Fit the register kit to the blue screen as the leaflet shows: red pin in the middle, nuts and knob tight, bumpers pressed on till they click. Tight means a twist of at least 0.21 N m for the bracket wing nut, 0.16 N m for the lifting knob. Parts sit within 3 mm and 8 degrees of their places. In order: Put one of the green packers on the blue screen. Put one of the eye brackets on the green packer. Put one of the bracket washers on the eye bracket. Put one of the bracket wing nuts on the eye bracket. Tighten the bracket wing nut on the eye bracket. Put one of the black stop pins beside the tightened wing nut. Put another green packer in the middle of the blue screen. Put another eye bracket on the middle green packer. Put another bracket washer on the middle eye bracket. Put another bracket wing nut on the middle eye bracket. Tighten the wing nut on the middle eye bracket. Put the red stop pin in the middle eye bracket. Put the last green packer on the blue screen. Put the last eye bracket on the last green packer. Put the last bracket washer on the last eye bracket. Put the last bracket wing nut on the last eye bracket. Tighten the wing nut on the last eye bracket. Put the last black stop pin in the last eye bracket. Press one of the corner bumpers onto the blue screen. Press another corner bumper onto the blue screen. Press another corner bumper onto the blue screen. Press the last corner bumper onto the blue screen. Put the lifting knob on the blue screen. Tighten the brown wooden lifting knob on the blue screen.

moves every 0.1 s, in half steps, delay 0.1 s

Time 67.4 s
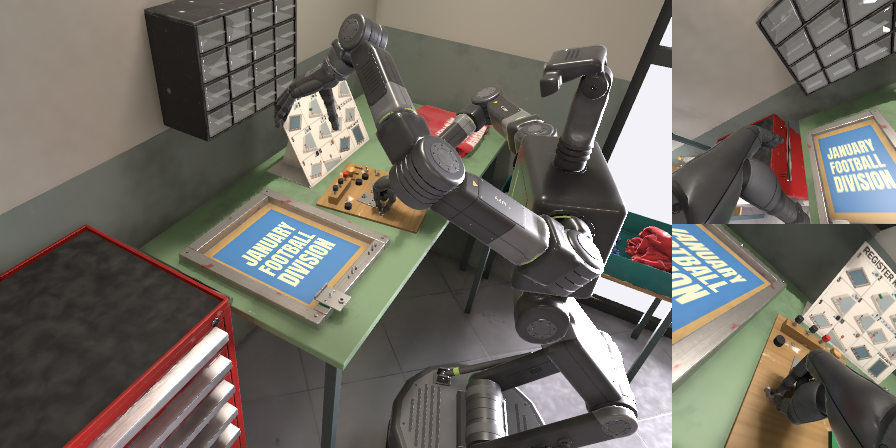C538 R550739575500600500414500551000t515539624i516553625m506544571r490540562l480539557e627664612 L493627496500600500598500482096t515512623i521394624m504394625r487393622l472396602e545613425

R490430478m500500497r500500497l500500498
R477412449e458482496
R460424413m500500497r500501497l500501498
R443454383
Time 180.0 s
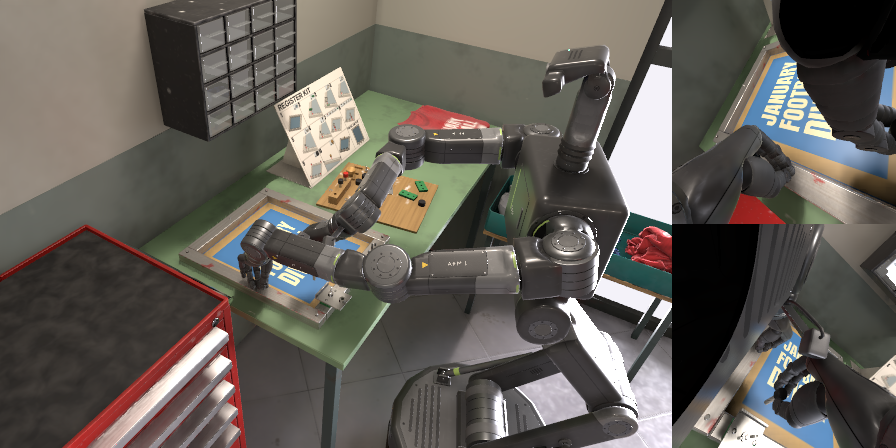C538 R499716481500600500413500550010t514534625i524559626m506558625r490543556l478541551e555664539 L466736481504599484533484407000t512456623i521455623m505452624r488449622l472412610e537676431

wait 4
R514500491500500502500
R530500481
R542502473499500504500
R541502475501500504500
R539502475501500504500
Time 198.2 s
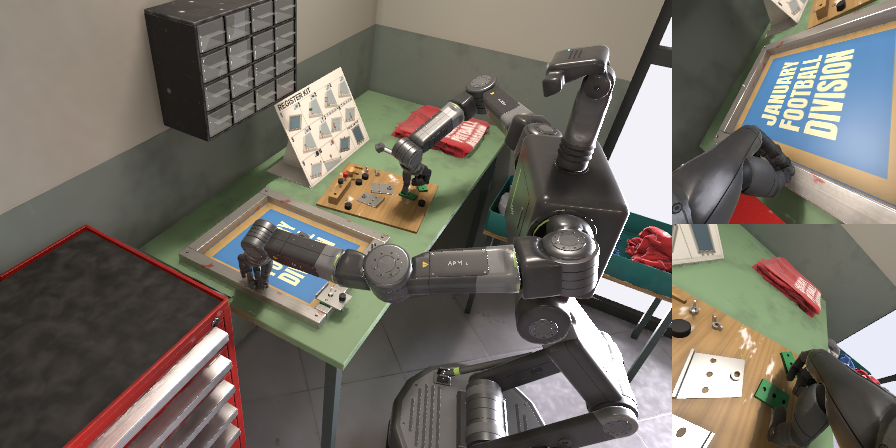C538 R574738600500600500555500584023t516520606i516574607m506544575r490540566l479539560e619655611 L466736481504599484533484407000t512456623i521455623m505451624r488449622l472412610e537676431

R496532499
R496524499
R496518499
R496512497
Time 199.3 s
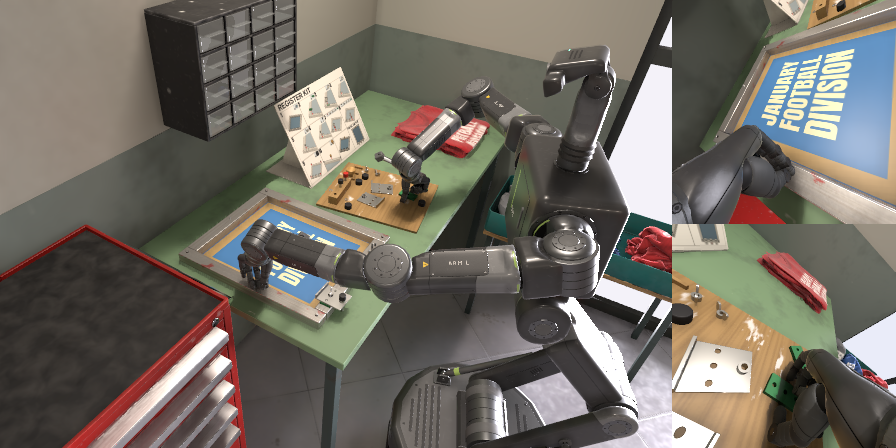C538 R574745600499600501554500584023t516520606i517574607m506544575r490540566l479539560e617658611 L466736481504599484533484407000t512456623i521455623m505451624r488449622l472412610e537676431

R496500497t501505500i501496501
Ri501495501
Ri501495501
Rt500502500i500495500
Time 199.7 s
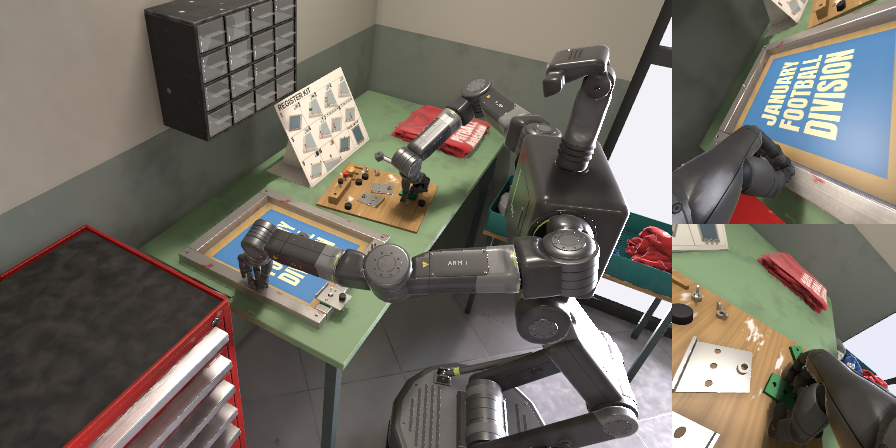C538 R574745600500600500554500584016t517525606i518568607m506544575r490540566l479539560e617658611 L466736481504599484533484407000t512456623i521455623m505451624r488449622l472412610e537676431

Rt500499500i500499500m500500499
R494496497t500502499i500497499m500500498r500500498l500500499
R494474497t500506498i501495498m500500497r500500497l501500497
R491446492500498498500t500507497i501494497m500500497
R485418475500488498500t500508497i501492497m500500497r500500497l501501497
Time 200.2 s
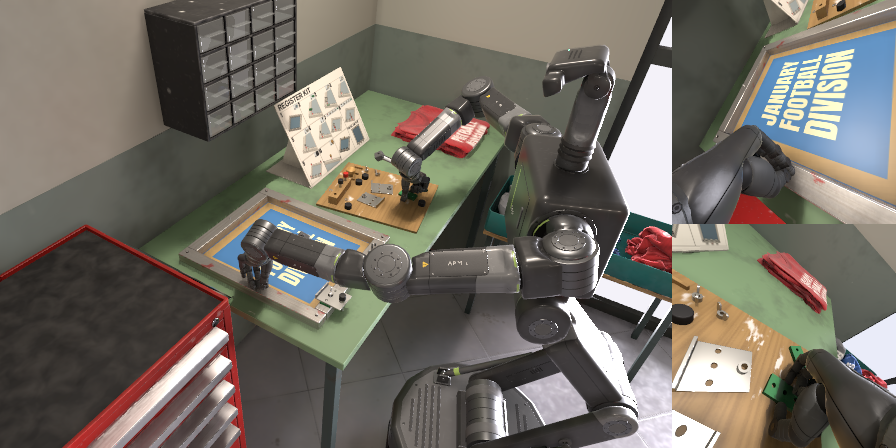C538 R574744600500600500554500584015t517525606i517566607m506544573r490540565l479539558e618657611 L466736481504599484533484407000t512456623i521455623m505451624r488449622l472412610e537676431

R471406448500476500500m500500497r500500497l501500497
R456428414500462500500m500500497
R439462386500448500500m500500497r500500497l500500498
R432490369500440498500i502491497m500500497l500500498e387494462
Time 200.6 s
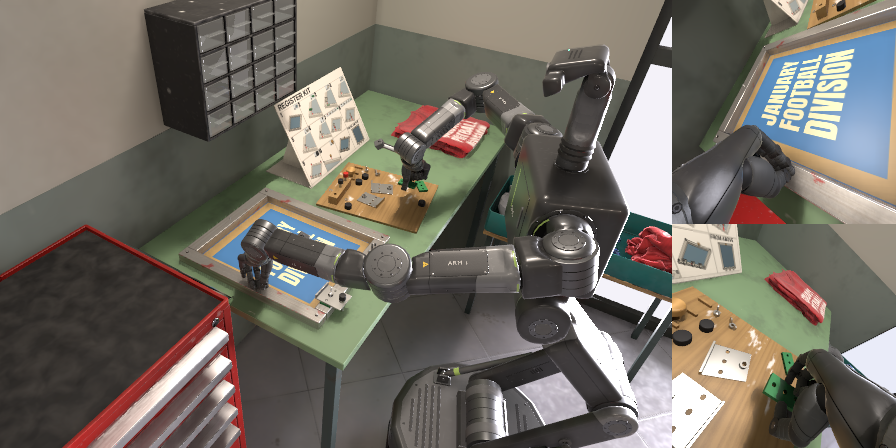C538 R569728591499600500541500591014t517526606i517567608m506544569r491540561l480539555e617654611 L466736481504599484533484407000t512456623i521455623m505451624r488449622l472412610e537676431

R429498362500438498500e376492447
R429500362500438498500m500500497r499501498l500501498
R429500364500438500500
R431500364498438500500e400500428
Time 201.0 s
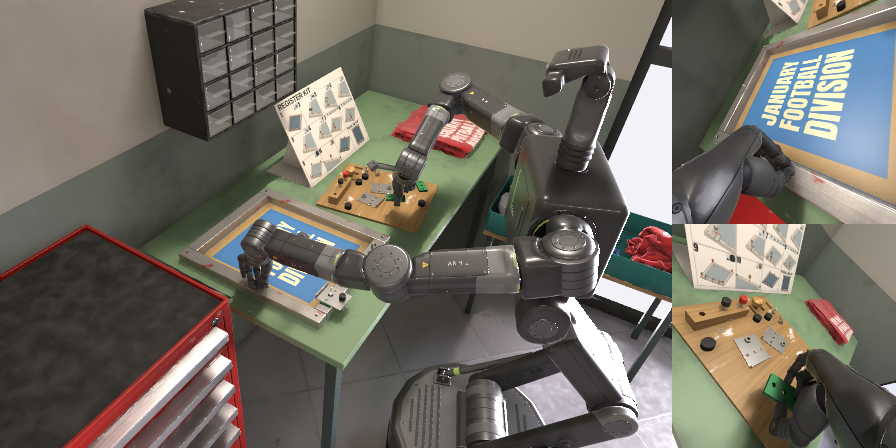C538 R557727566500600501502499600014t517526606i518567608m506544566r490540559l479540553e594653601 L466736481504599484533484407000t512456623i521455623m505451624r488449622l472412610e537676431

R431500364498438500500i501491496m500501498r500501498l500501499e407496421
R431500364498438500500e415494414
R431500364500436500500e423496412
R430500366500438500500t501507498r500502499l500501500e435494416
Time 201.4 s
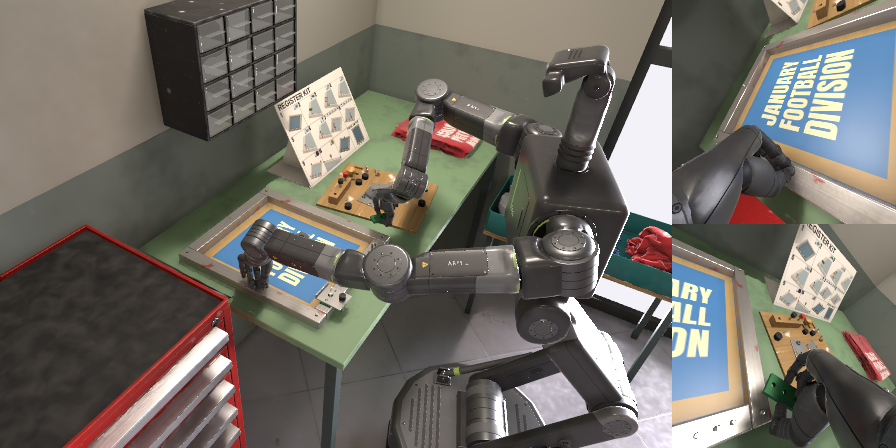C538 R544727540500600500461500592015t517526606i518567608m506545563r490541556l478541551e575652586 L466736481504599484533484407000t512456623i521455623m505451624r488449622l472412610e537676431

R430500366498438500500e443494414
R435500375498442502500e454494420
R442502389498448502500e465498430
R452506411500458502500e474502444
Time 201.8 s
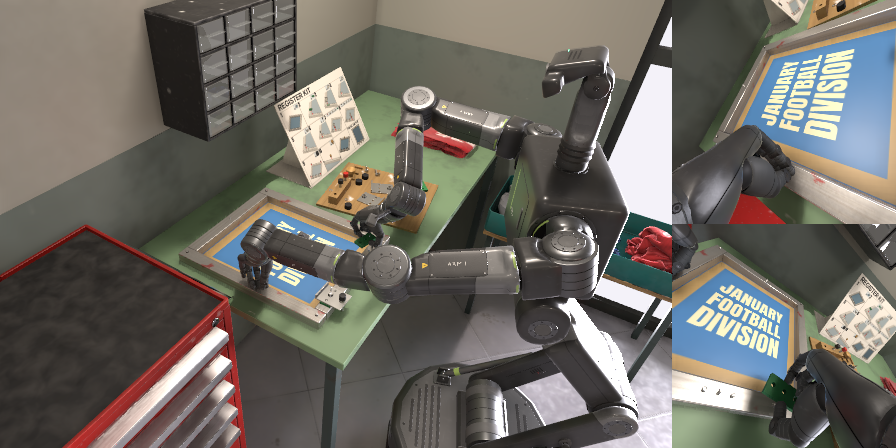C538 R532727514501600500428500570015t518526607i518566608m506545563r490543556l478542551e563651569 L466736481504599484533484407000t512456623i521455623m505451624r488449622l472412610e537676431

R462514432500468500500e482508458
R475522461498480500500e490514476
R485528481e495518485
R493522495
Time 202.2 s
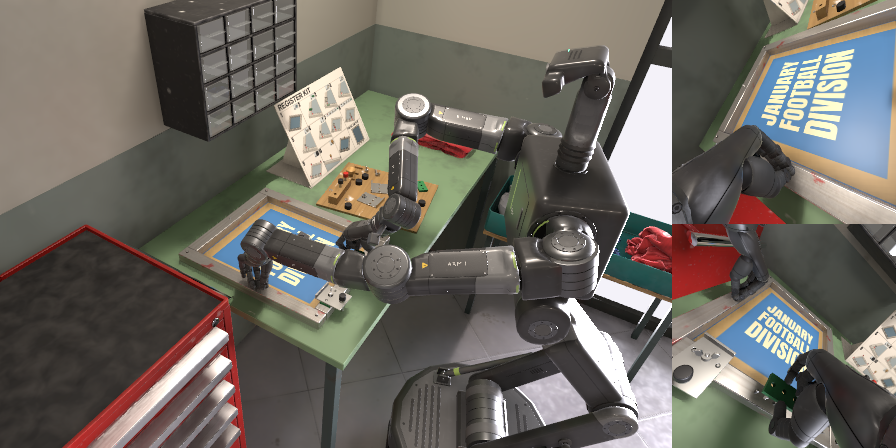C538 R525729500500600501414500551015t518526607i518566608m506545563r490543556l478542551e559652559 L466736481504599484533484407000t512456623i521455623m505451624r488449622l472412610e537676431

hold
R496502499
R496500499500500500500
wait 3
R498502502
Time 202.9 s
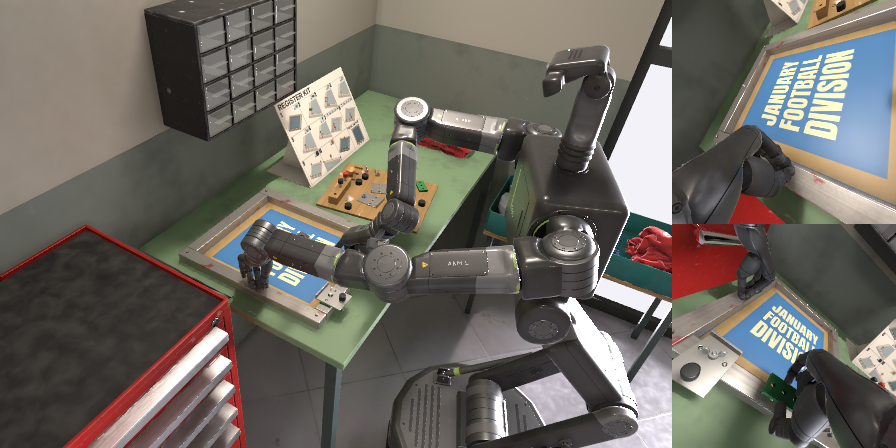C538 R524732499500600500414500550015t518526607i518566608m506545563r490543556l478542551e559654559 L466736481504599484533484407000t512456623i521455623m505451624r488449622l472412610e537676431

hold
hold
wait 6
R498502502500496500500
R498504502500492500500
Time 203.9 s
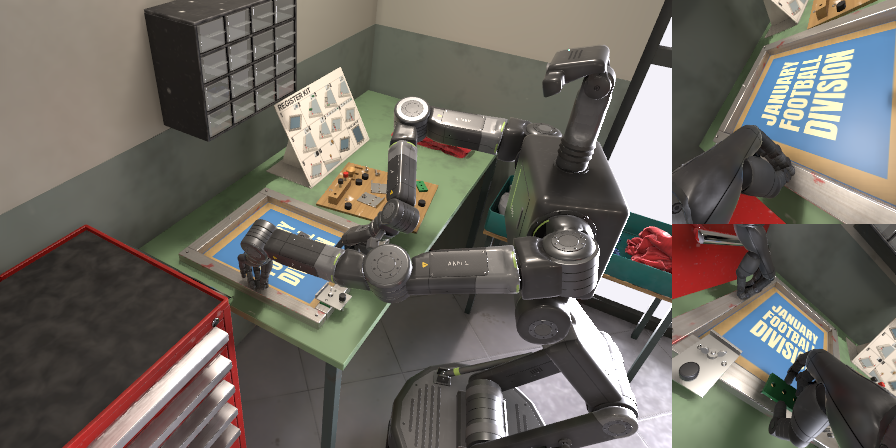C538 R524732500500600500414500550015t518526607i518566608m506545563r490543556l478542551e559654559 L466736481504599484533484407000t512456623i521455623m505451624r488449622l472412610e537676431

R498508502500492500500
R496512501500494500500
R496514501
R496512501
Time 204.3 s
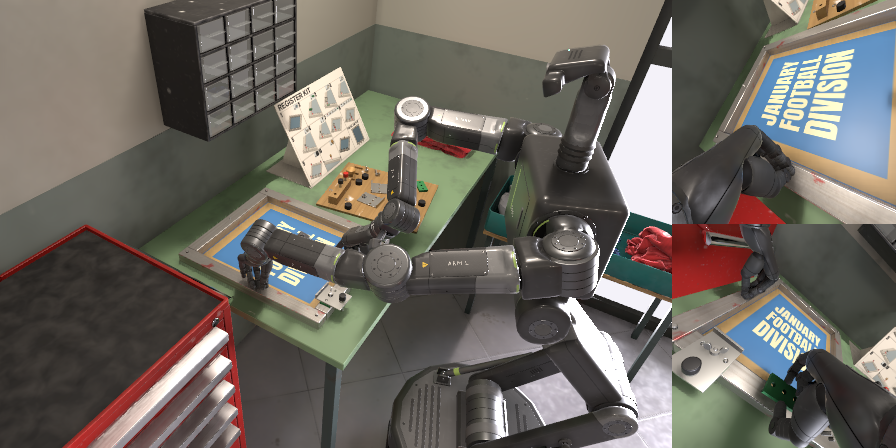C538 R524733500500600500411500546015t518526607i518566608m506545563r490543556l478542551e559655560 L466736481504599484533484407000t512456623i521455623m505451624r488449622l472412610e537676431

R498510500
R498508500
hold
R496502499
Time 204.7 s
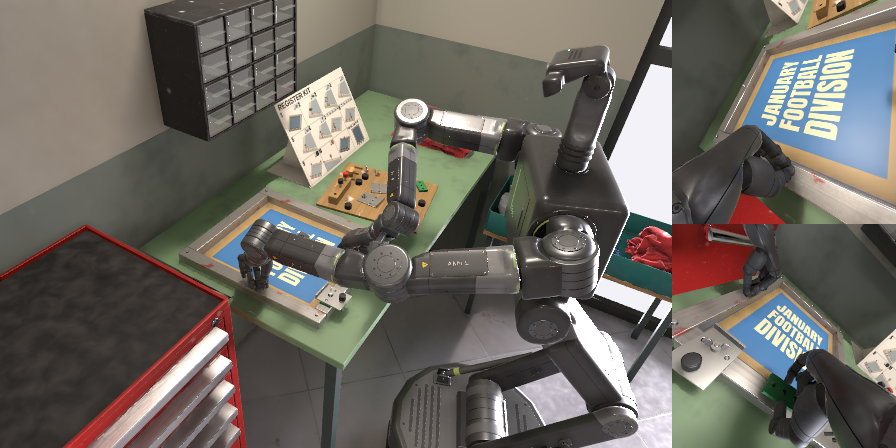C538 R524735500500600500411500546015t518526607i518566608m506545563r490543556l478542551e559656560 L466736481504599484533484407000t512456623i521455623m505451624r488449622l472412610e537676431

hold
hold
R496510499
R496520499
R498526500
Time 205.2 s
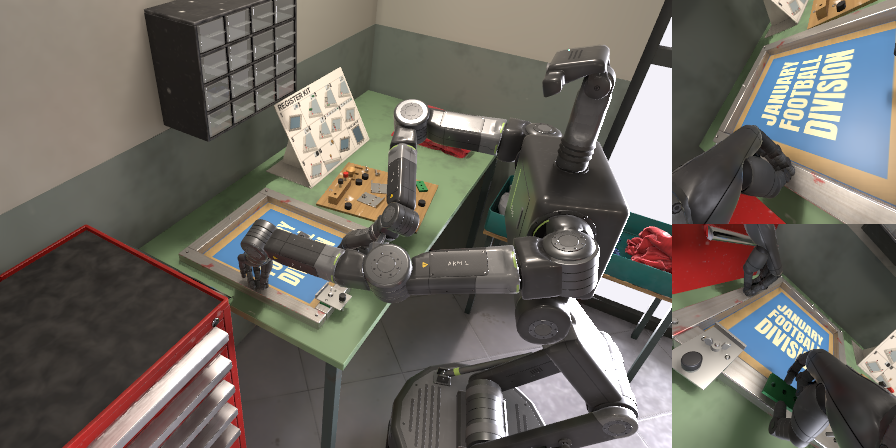C538 R524736500500600500411500546015t518526607i518566608m506545563r490543556l478542551e559656560 L466736481504599484533484407000t512456623i521455623m505451624r488449622l472412610e537676431

R498524500
R496520499
R496516501
hold
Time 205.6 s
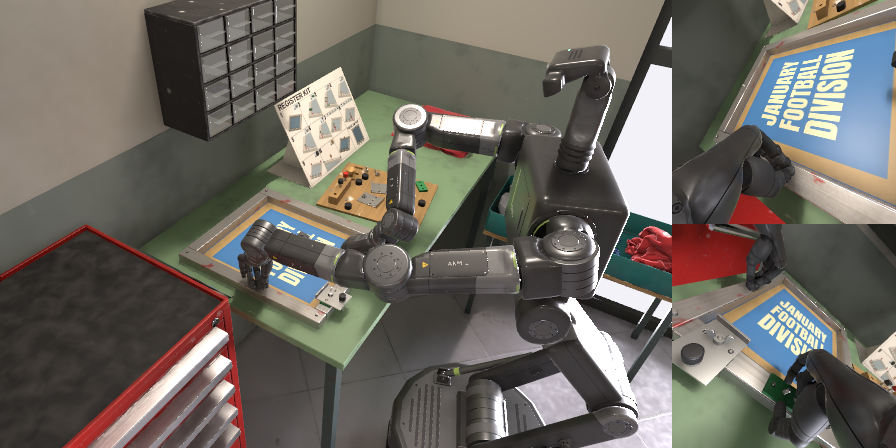C538 R524740500500600500411500546015t518526607i518566608m506545563r490543556l478542551e559659559 L466736481504599484533484407000t512456623i521455623m505451624r488449622l472412610e537676431

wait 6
Rt499506498i501493498
Rt499502499i500497499
Rt500499500i500501500
hold
Rt500498500i500502500
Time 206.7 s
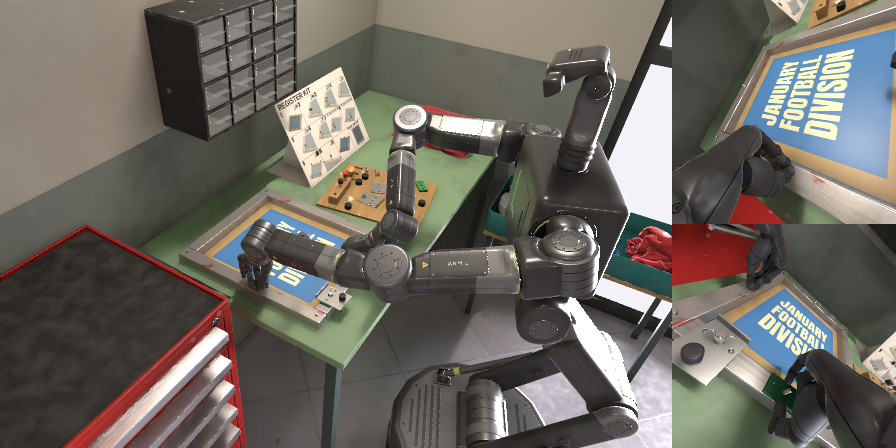C538 R524740500500600500411500546015t518526607i517567608m506545563r490543556l478542551e559660559 L466736481504599484533484407000t512456623i521455623m505451624r488449622l472412610e537676432

Rt500497500i500503500
Rt499494501i499506500m500500501r500499501l500500501
Rt498495500i499506500m500499505r500498504l501498503
Rt498495500i499503500m500498507l501497504
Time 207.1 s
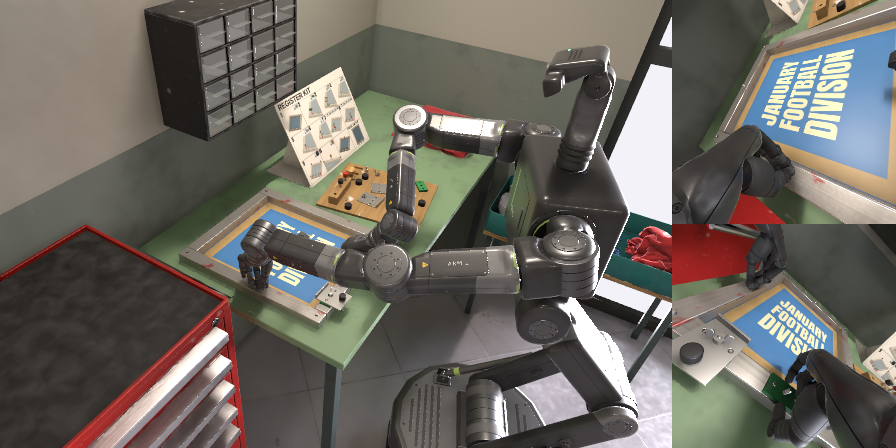C538 R524740500500600500411500546020t518523606i517570608m506545563r490543556l478542551e559660559 L466736481504599484533484407000t512456623i521455623m505451624r488449622l472412610e537676432

Rm500498508r500499507l500499504
Rt500501500m500500506r500499505l500500503
R498496498m500501504r500499504l500500503
R498492500r500500502
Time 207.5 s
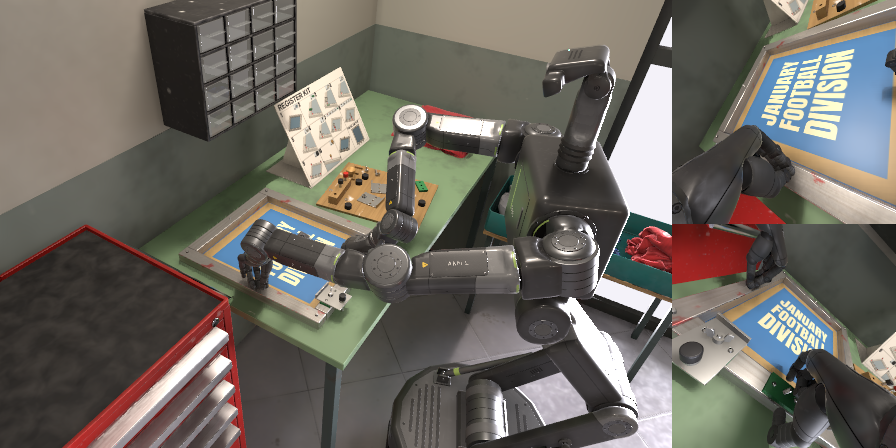C538 R524741500500600500411500546025t516518606i516573607m506543572r490541563l478540556e559660559 L466736481504599484533484407000t512456623i521455623m505451624r488449622l472412610e537676431

R496486499t500501500r500500502l500500502e498484498
R496484499m500500501
R496474499
R498466500l501499501
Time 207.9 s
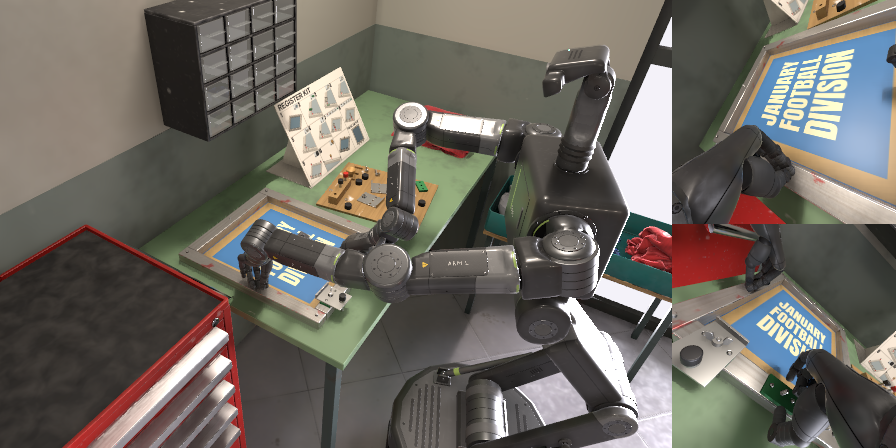C538 R524738500500600500411500546023t516520607i516573607m506544574r490540566l478540558e559658559 L466736481504599484533484407000t512456623i521455623m505451624r488449622l472412610e537676431

R496458501
R496458499
R496458499
R496460499
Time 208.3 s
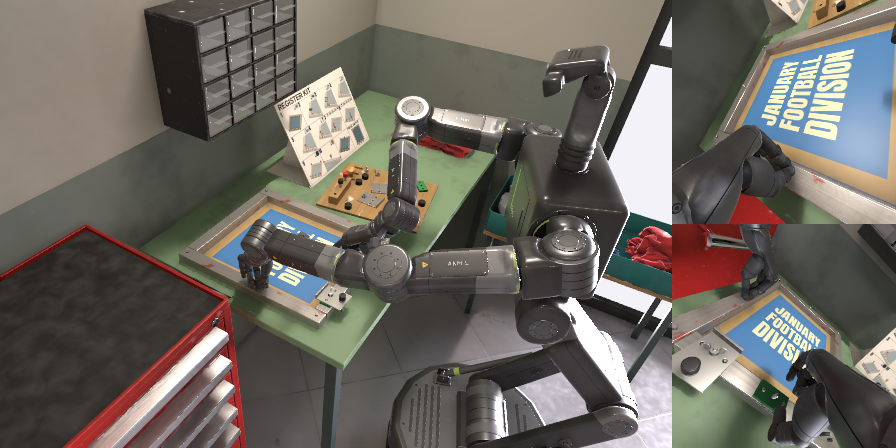C538 R524731500500600500411500546023t516521607i517573607m506544574r490540566l479539559e559654561 L466736481504599484533484407000t512456623i521455623m505451624r488449622l472412610e537676431

R496472499
hold
hold
hold
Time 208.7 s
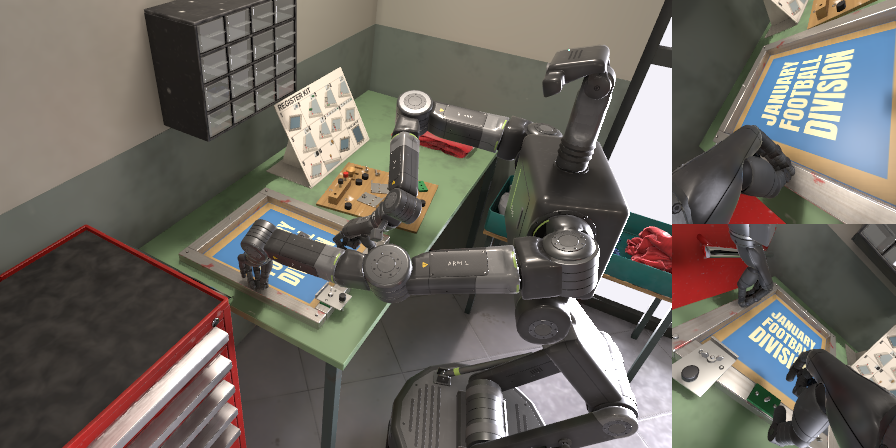C538 R524725500500600500411500546023t516521607i516573607m506544574r490540566l479539559e560651562 L466736481504599484533484407000t512456623i521455623m505451624r488449622l472412610e537676431

Rt500500501i500501502
Rt501496508i500507510m499500510
Rt502486516i501518517m498508530
Rt500474516i503527514m499536547
Rt499473508i505521506m500559539
Rt498481501i506510501m501547520
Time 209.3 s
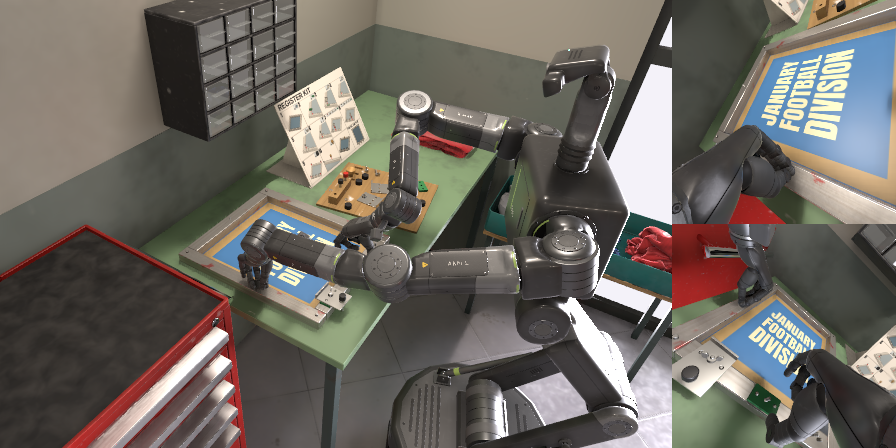C538 R524725500500600500411500546050t518507622i517593625m505552605r490540566l479539559e560651562 L466736481504599484533484407000t512456623i521455623m505451624r488449622l472412610e537676431

Rt498491498i505505499m502529502
Rm501512499
hold
hold
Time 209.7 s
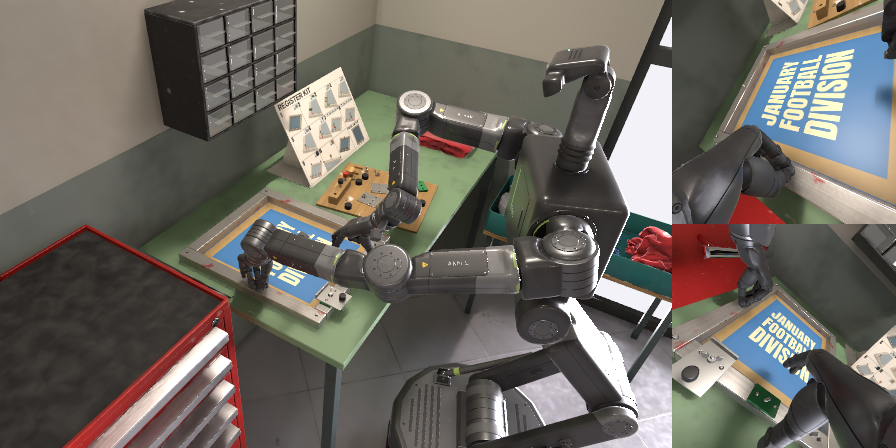C538 R524725500500600500411500546096t515488623i524605624m506603625r490540566l479539559e560651562 L466736481504599484533484407000t512456623i521455623m505451624r488449622l472412610e537676431

R502494523500498498500t500506501i500495501m500497500e510484522
R505488548499494496500t500512501i500490501m500491500e523478547
R510488585499490496500t500517502i500485501m500487501e545476584
R515494613497488493500t500514501i500488500m500487501e568484611
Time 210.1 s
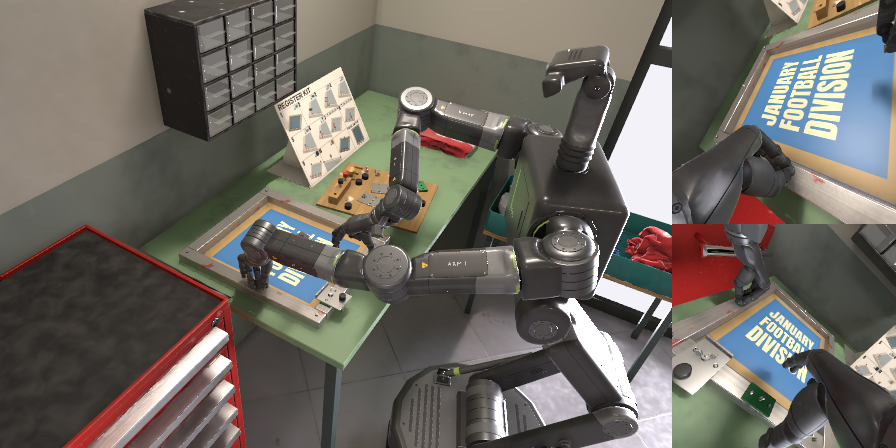C538 R525724504501600500411501545093t515493624i524600625m506602625r490540566l479539559e562648565 L466736481504599484533484407000t512456623i521455623m505451624r488449622l472412610e537676431

R519500634497486493500t500513500i500489500m500488500e590486625
R519500642498486491500t500510500i500489500m500488500e608488627
R521502645498484491500t500510500i500488500m500488500e620490615
R519500644498484491500t500510500i500488500m500488500 Le505512497
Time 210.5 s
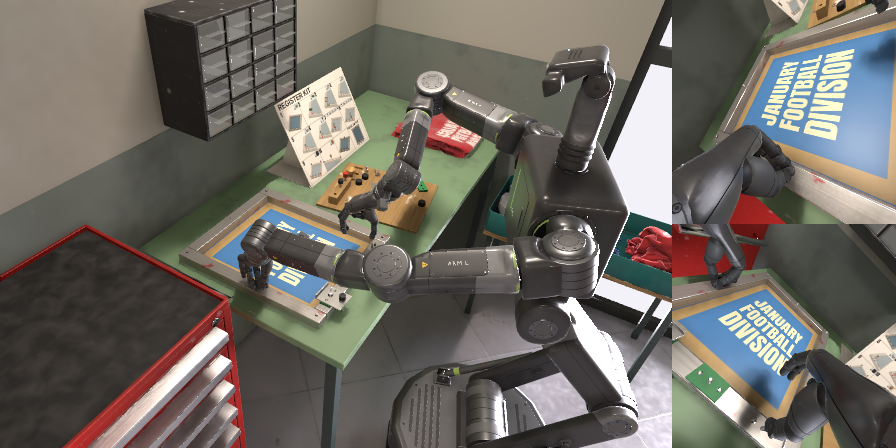C538 R529724527505600498407505536060t515510625i524585626m506586625r490540566l479539559e577646588 L466736481504599484533484407000t512456623i521455623m505451624r488449622l472412610e537676431

R521500645498484491500t500509500i500488500m500488500
R520502640498486491500t500509500i500488500m500488500
R519498642498486491500t500510500i500492500m500488500e625508557
R519500642500484492500t500510500i500494500m500494500e616516543
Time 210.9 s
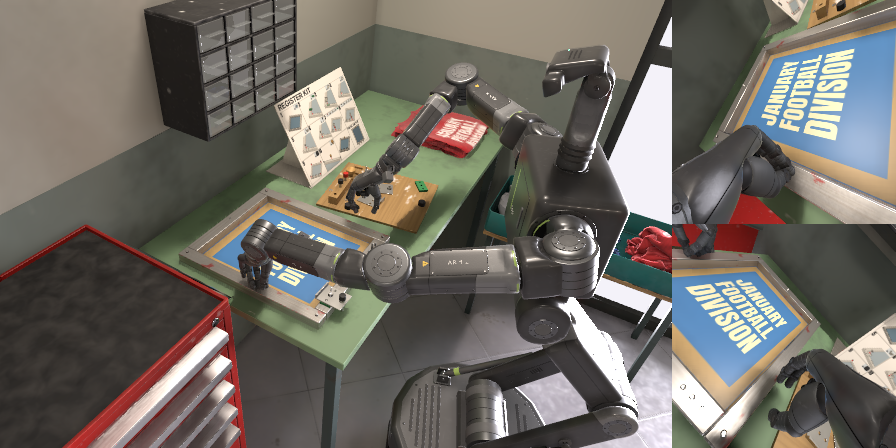C538 R534723555510599497404511526034t515521625i524569626m506571626r490540566l479539559e602646605 L466736481504599484533484407000t512456623i521455623m505451624r488449622l472412610e537675431

R519500644500484492500t500505500m500496500e608524531
R519502642500484492500t500502499i500498499m500498499e592526520
R518500638500484492500t501508497i499494498m500494498r500500498l500500499e573518514
R517502632500486492500t500501500i500499500m500499500r499500500l500500501e554510506
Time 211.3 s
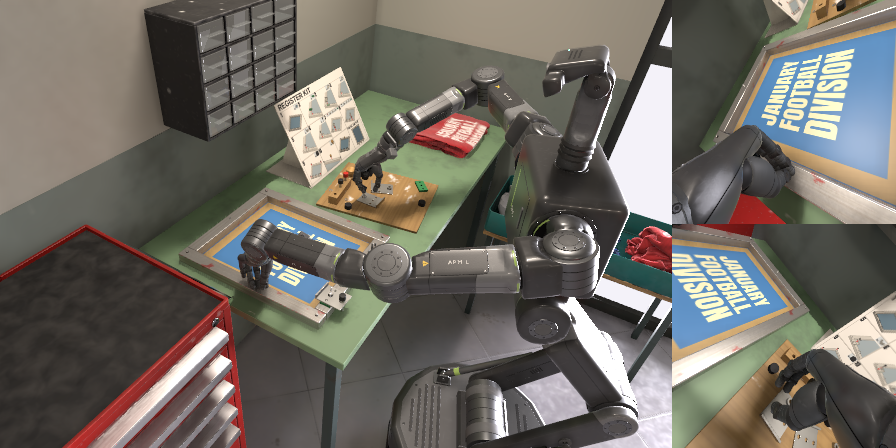C538 R538724583516599497403516517019t515530625i524563625m506563625r490540566l479539559e623650612 L466736481504599484533484407000t512456623i521455623m505451624r488449622l472412610e537675431

R514512609501488494500m500501501r500500501l500500501
R508518585501490496500r500500501l500500501
R504530552i500501500
R501534527500496498500
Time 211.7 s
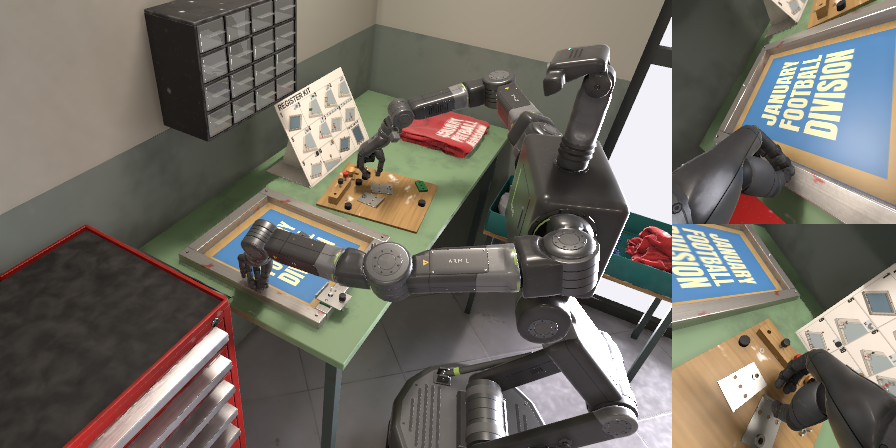C538 R542725605520598498402520509016t515531624i524562625m506562626r490540566l479539560e630652613 L466736481504599484533484407000t512456623i521455623m505451624r488449622l472412610e537675431

R498526508
R496512501
hold
hold
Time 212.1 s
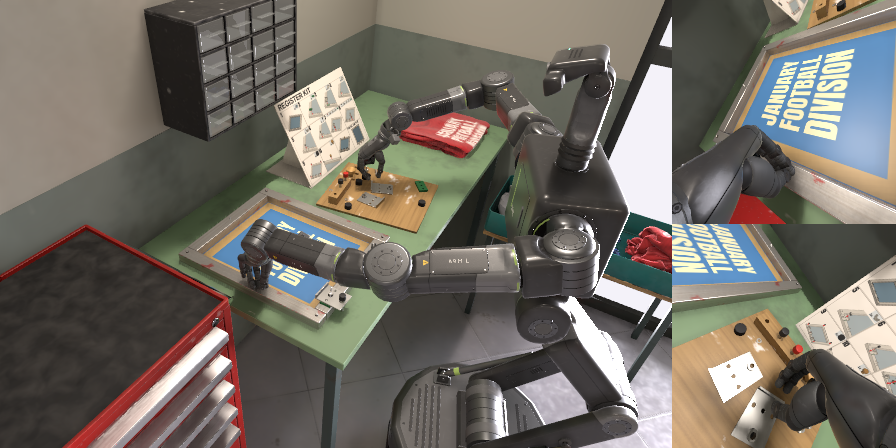C538 R543730609520598498402520507017t515530625i524562625m506563626r490540566l479539560e630653613 L466736481504599484533484407000t512456623i521455623m505451624r488449622l472412610e537675431

hold
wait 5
R494522499
R492540498
R494548497500500498500
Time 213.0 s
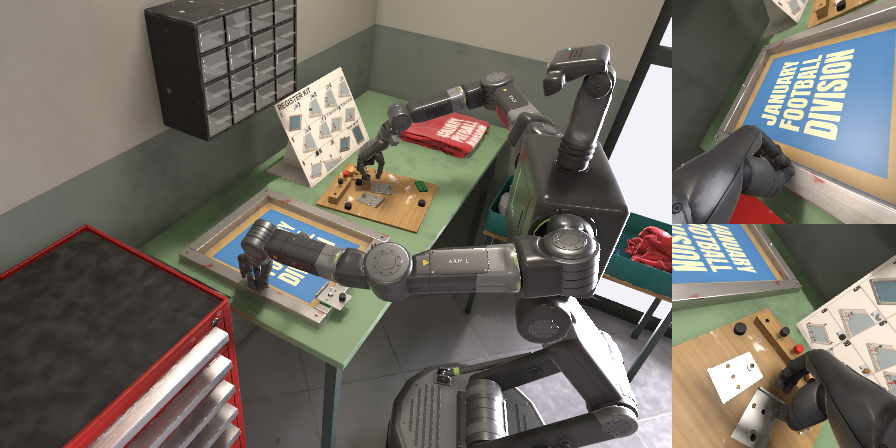C538 R543732609520598498402520507017t515530625i524562625m506563626r490540566l479539560e629653613 L466736481504599484533484407000t512456623i521455623m505451624r488449622l472412610e537675431

R494538497
R496526497
R496518499
R496512499
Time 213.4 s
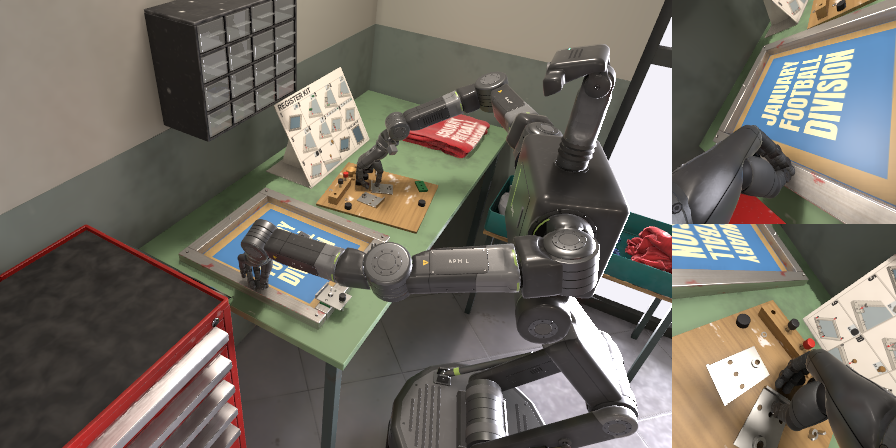C538 R542739609521598498402521507017t515530625i524562625m506563626r490540566l479539560e626654612 L466736481504599484533484407000t512456623i521455623m505451624r488449622l472412610e537675431

R496510499
R496506497
hold
Ri500502501
Rm501502500
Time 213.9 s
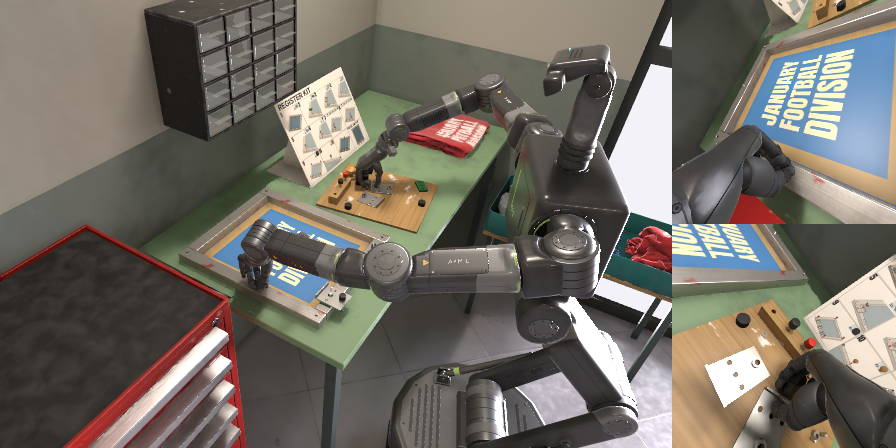C538 R542740609520598498402520507016t515530625i523561625m506562625r490540566l479539560e626654612 L466736481504599484533484407000t512456623i521455623m505451624r488449622l472412610e537675431

Ri501503501
Rt500506500i501497501m500496500
hold
Rt500506499i500496500
Rt500506500i500495500m500495500
Rt500505500i500495500m500495500
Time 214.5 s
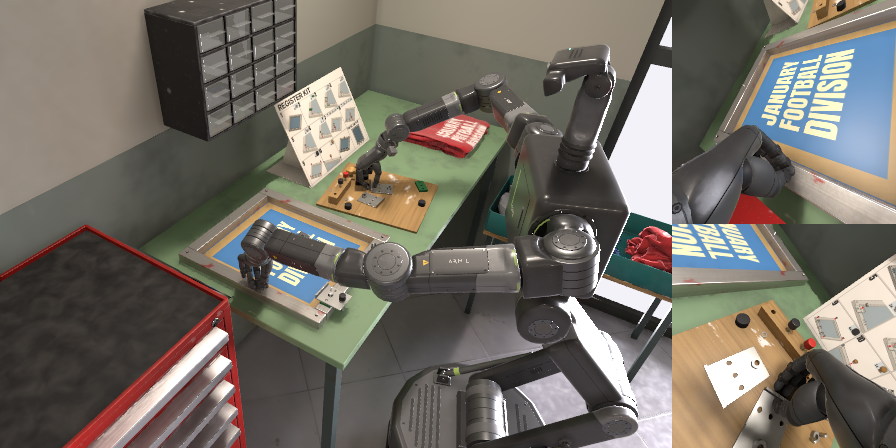C538 R542740609520598498402520507007t515536625i524557625m506558625r490540566l479539560e626654612 L466736481504599484533484407000t512456623i521455623m505451624r488449622l472412610e537675431

Ri500496500m500495500
Rt500499500i500501500m500495500
Rt500507498i499497499m500498499l500500499
Rt501513495i499495498m500497497r500500497l501500497
